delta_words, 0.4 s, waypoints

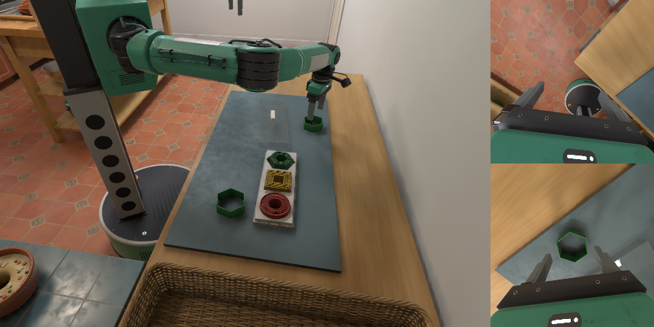R 262 566 939, 0 100 -1, -56 -1 -83, 84. L -49 367 1557, 0 100 0, 39 0 -92, 110. Base. Camera 1448, 0 66 75, 100 0 0

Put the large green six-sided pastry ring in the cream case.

R left 2 down 38 near 1 cw 1 L right 0 B500500500
